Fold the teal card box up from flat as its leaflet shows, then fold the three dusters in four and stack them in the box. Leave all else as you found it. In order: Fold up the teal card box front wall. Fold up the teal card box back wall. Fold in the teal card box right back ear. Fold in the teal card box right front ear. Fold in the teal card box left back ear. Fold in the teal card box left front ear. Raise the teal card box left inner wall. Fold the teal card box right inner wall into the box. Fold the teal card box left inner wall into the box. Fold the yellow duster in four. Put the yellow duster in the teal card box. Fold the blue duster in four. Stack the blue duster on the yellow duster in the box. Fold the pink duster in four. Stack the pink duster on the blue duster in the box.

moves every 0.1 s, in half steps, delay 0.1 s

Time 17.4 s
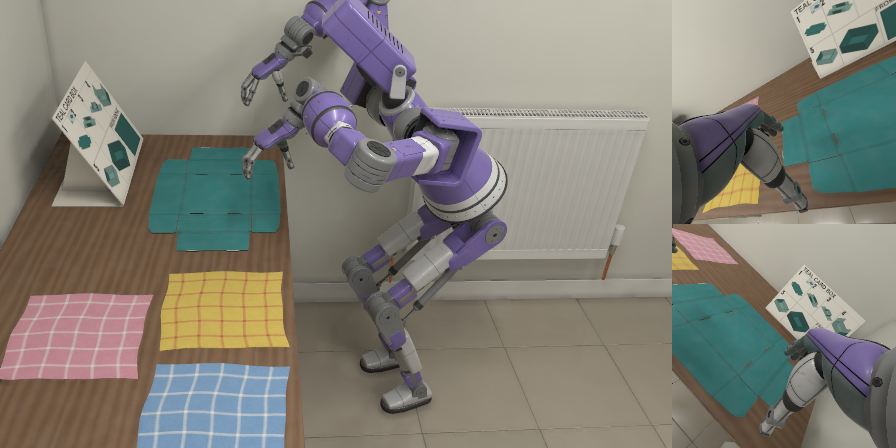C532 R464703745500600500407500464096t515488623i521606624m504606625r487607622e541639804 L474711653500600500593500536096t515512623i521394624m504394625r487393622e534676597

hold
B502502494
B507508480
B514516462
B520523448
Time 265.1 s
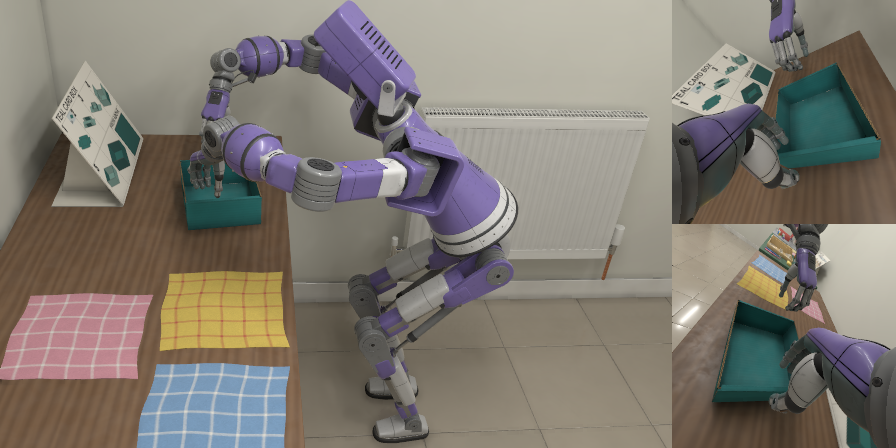C532 R435720709500600500475500403043t515518624i521576625m504576625r487577622e499676773 L438722644502600499561498421044t515483624i521424626m504424625r488424621e505677575

R506494495500534500500 L467498480502468501500
R505496494500534500500 L470498483500468503500
R503496492500534500500 L472500484500466503500e501482506
R503498492500532500500 L474500485500468500500
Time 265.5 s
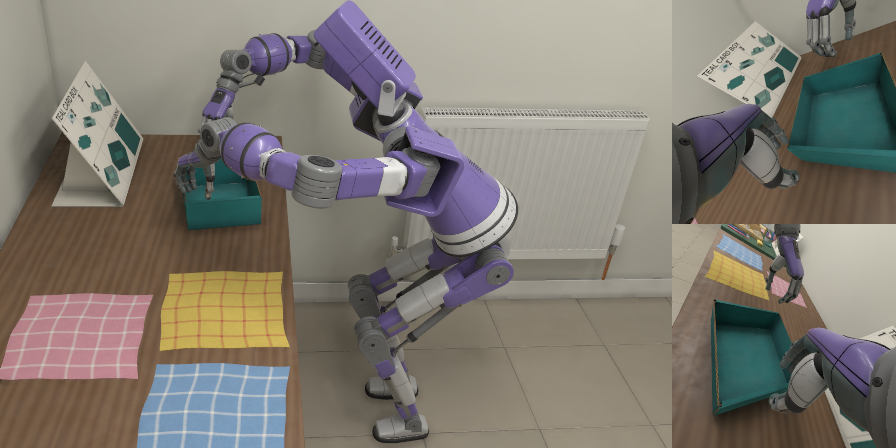C532 R436719708500600500449500414043t515518624i521576625m504576625r487577622e503672776 L430722639501600500580500440044t515483624i521424626m504424625r488424621e505675575

R503498492500528500500 L472500487500468500500
R502500494500520500500 L472500487500468500500
R501500496499512502500 L471500488499466502500
R500500500 L471500488499468502500
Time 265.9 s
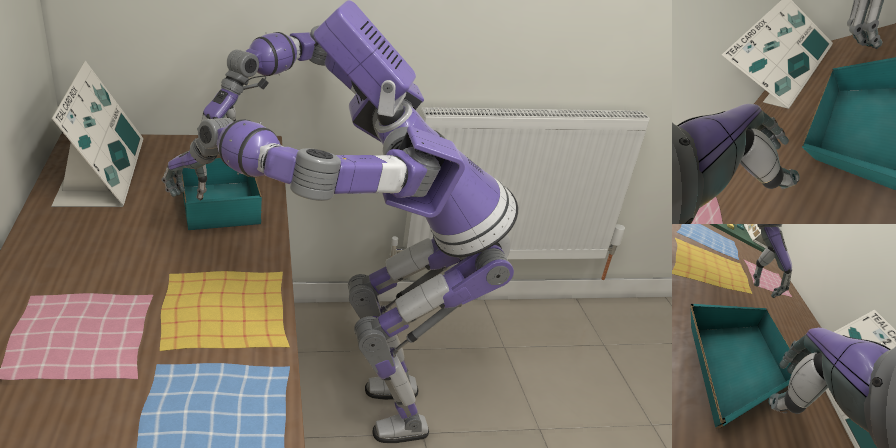C532 R436719707500600500437500423043t515518624i521576625m504576625r487577622e505670777 L424722636501600500592499461044t515483624i521424626m504424625r488424621e504672578

L471502488500468500500
L471502488500468500500e488488523
L471502488499468502500e489484524
L468502489499468502500
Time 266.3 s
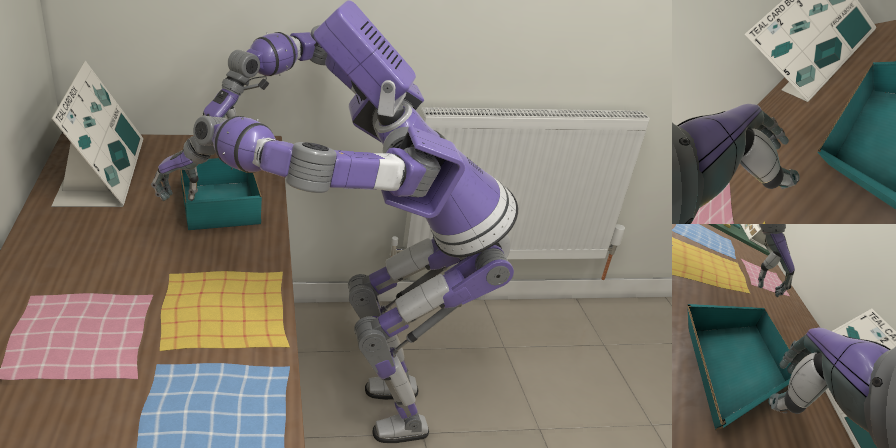C532 R436719707500600499436499423043t515518624i521576625m504576625r487577622e505670777 L418722634500600500599500483044t515483624i521424626m504424625r488424621e501670583

L468504489500468500500
L470506490500468500500
L475502494500474500500
L482502497499482502500
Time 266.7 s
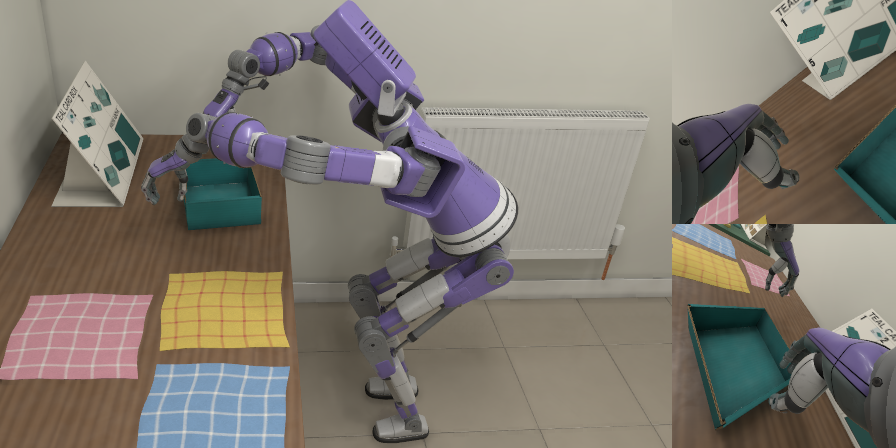C532 R436719707500600500436499423043t515518624i521576625m504576625r487577622e505670777 L412723632501600501600499505044t515483624i521424626m504424625r488424621e498670589

L491502498499490502500
hold
L498498499
hold
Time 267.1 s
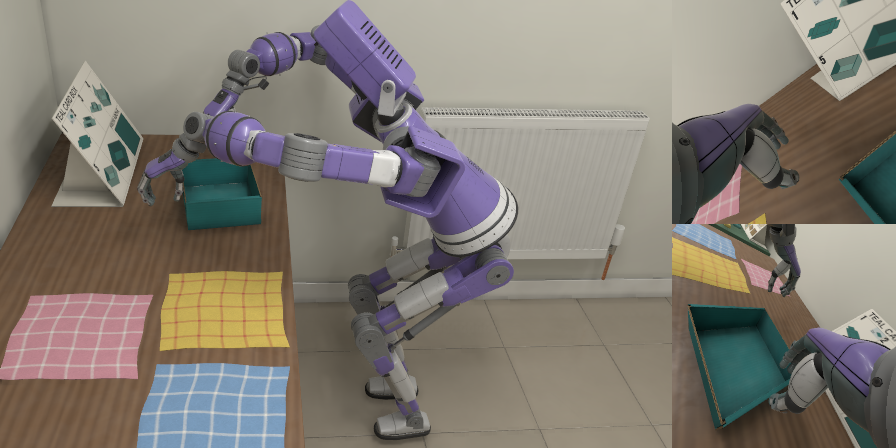C532 R436719707500600499436499423043t515518624i521576625m504576625r487577622e505670777 L411723632500600500600500510044t515483624i521424626m504424625r488424621e497670590

hold
B500502500
B499505500
B498508500
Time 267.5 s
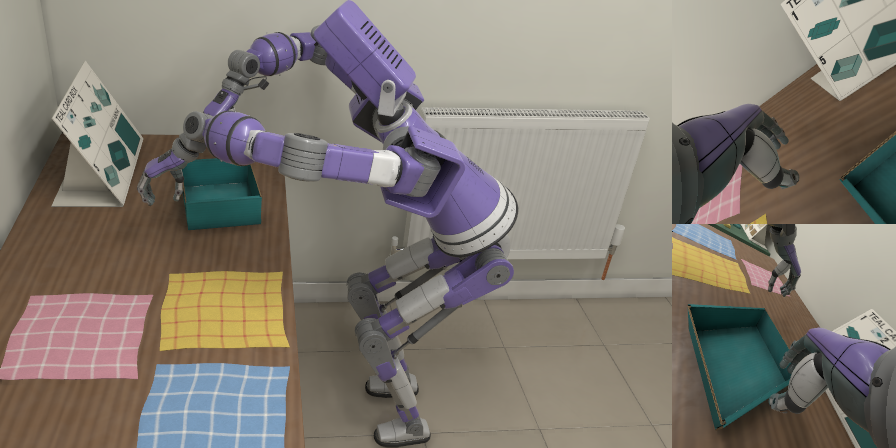C532 R436719706500600499436499423043t515518624i521576625m504576625r487577622e505670776 L411723631500600500600500509044t515483624i521424626m504424625r488424621e497669589

B497512500
B497516500
B496519500
B496521500
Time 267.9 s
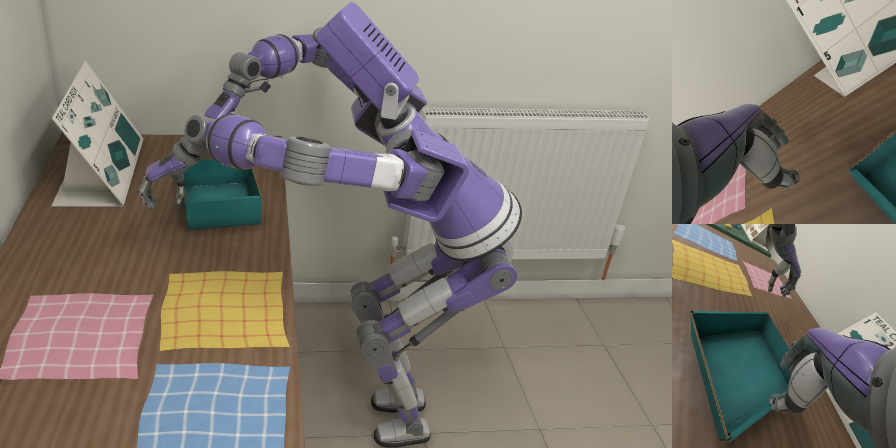C532 R438719700500600499436499423043t515518624i521576625m504576625r487577622e507670770 L413723625500600500600500509044t515483624i521424626m504424625r488424621e499669583

B495524500
B495527500
B494531500
B493532500
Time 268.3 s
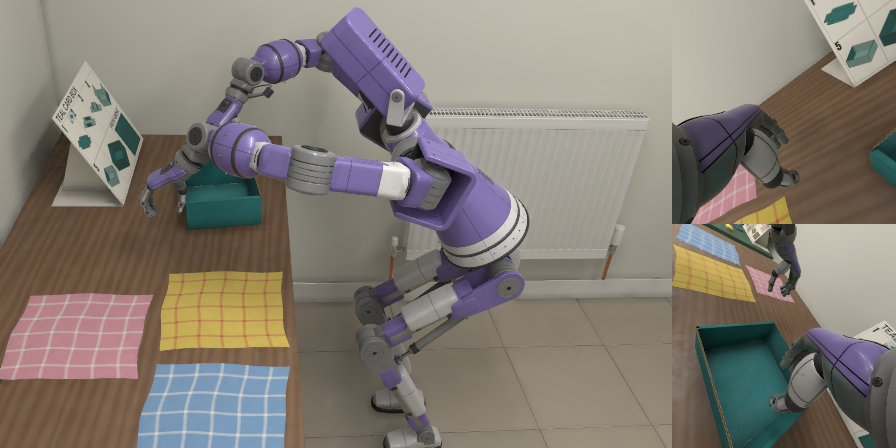C532 R441719689500600499436499423043t515518624i521576625m504576625r487577622e510670759 L416723614500600500600500509044t515483624i521424626m504424625r488424621e502669572

B493534500
B492536500
B492538500
B492539501
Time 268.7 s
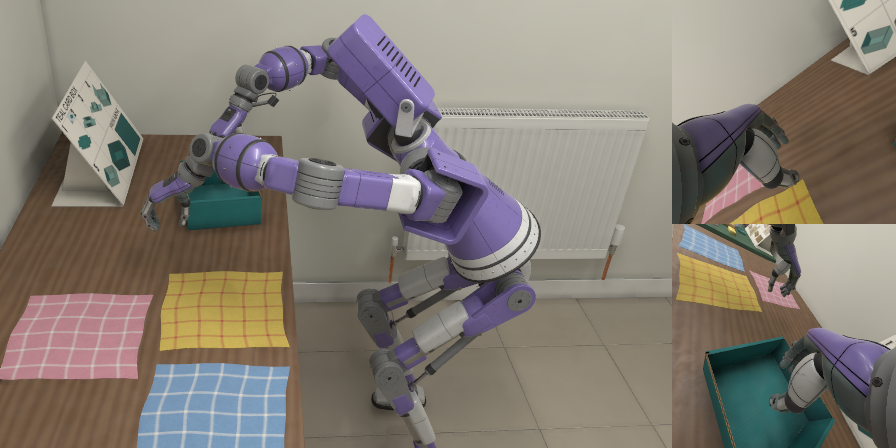C532 R446719674500600499436499423043t515518624i521576625m504576625r487577622e515670744 L421723599500600500600500509044t515483624i521424626m504424625r488424621e507669558

B492540501
B492541500
B492541500
B492540500
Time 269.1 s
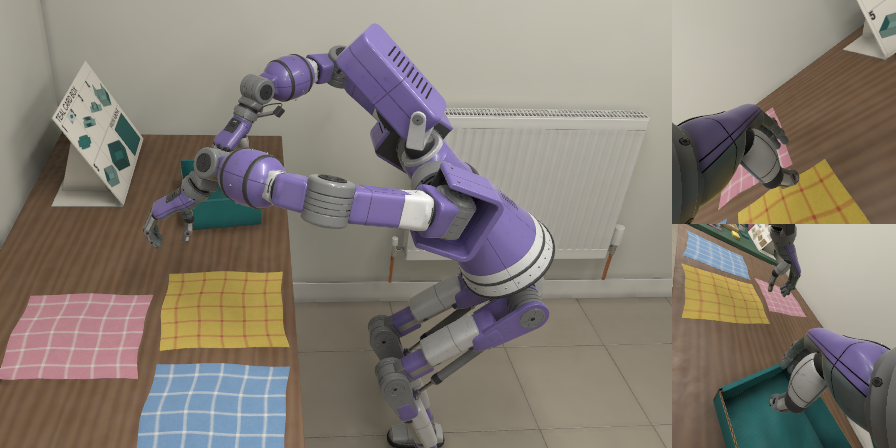C532 R450719660500600499436499423043t515518624i521576625m504576625r487577622e519670732 L425723585500600500600500510044t515483624i521424626m504424625r488424621e511669545

B492539500
B492539500
B492538500
B492538500
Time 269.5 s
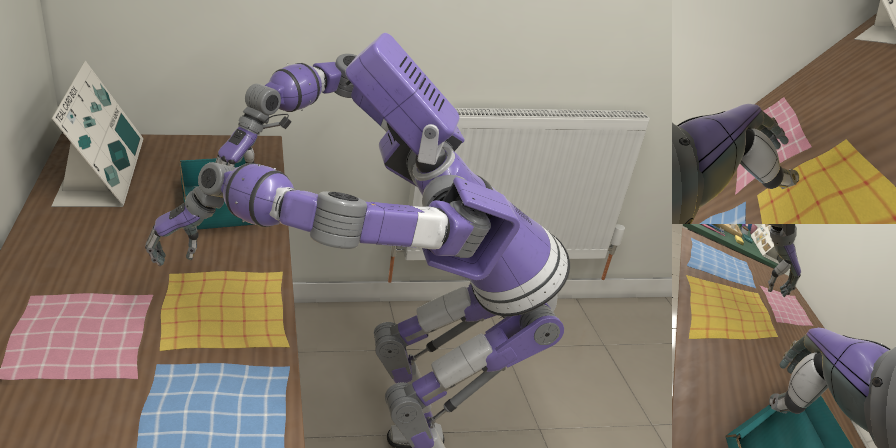C532 R456719642500600499436499423043t515518624i521576625m504576625r487577622e525670711 L431723566500600500600500510044t515483624i521424626m504424625r488424621e517669525

B493535500
B493534500
B494531500
B494529500
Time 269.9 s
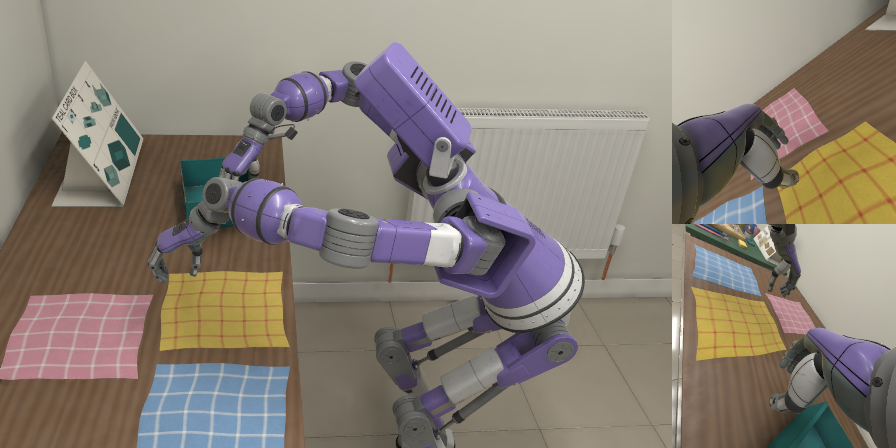C532 R460719627500600500436499423043t515518624i521576625m504576625r487577622e529670697 L435723552500600500600500510044t515483624i521424626m504424625r488424621e521669511

B495526500
B495523500
B496521500
B496517500
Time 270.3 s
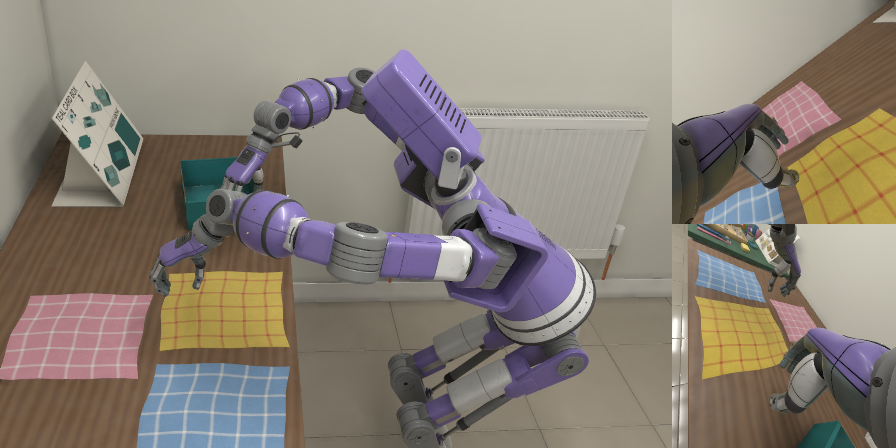C532 R463719619500600500436499423043t515518624i521576625m504576625r487577622e532670690 L438723543500600500600500510044t515483624i521424626m504424625r488424621e524669503

B497514500
B498510500
B499507500
hold
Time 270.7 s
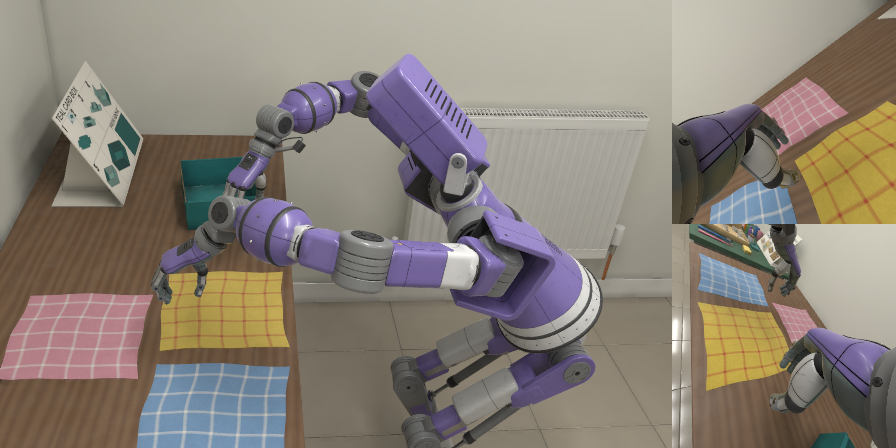C532 R465719613500600500436499423043t515518624i521576625m504576625r487577622e534670683 L439723538500600500600500510044t515483624i521424626m504424625r488424621e526669496

hold
hold
hold
hold
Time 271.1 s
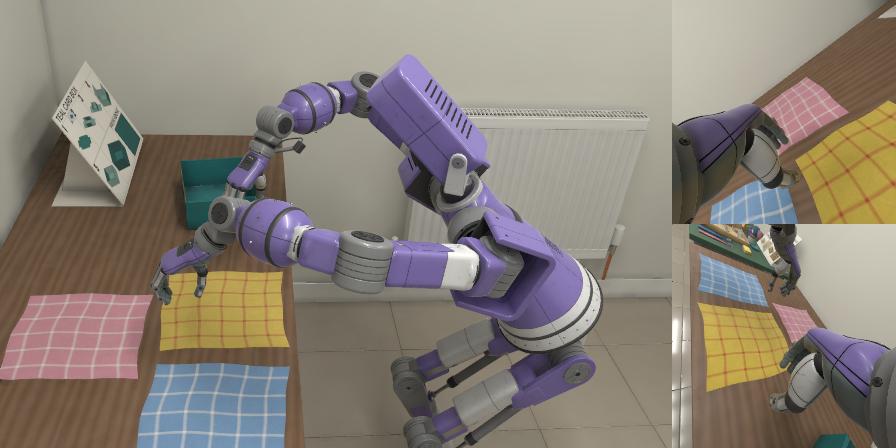C532 R465719613500600499436499423043t515518624i521576625m504576625r487577622e534670683 L439723538500600500600500510044t515483624i521424626m504424625r488424621e526669496

R513496502
R531492506500502500500
R550488510
R563486512500504500500
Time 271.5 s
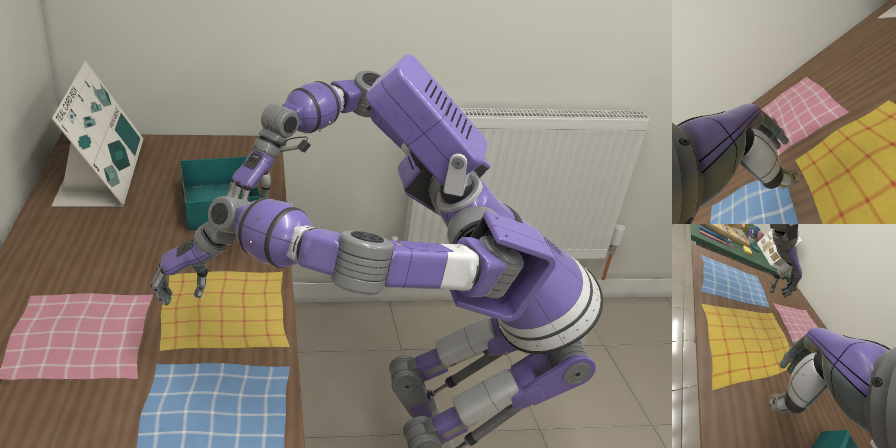C532 R471718614499600499436499423043t515518624i521576625m504576625r487577622e538670686 L439723538500600500600500510044t515483624i521424626m504424625r488424621e526669496

R568484513501504498500
R569484512501504498500
R570484513
R568484513501504498500
